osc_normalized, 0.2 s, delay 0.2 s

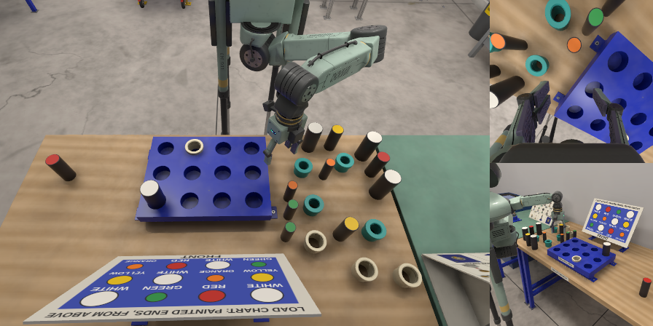R 645 45 154, 1 0 -100, 56 -83 0, 75. Base. Camera 1078 -81 770, -54 3 -84, 2 100 3

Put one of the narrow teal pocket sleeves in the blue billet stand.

[-0.064, 0.218, -0.021, -0.017, -0.001, 0.028, -0.25, 0.000, 0.000, 0.000]
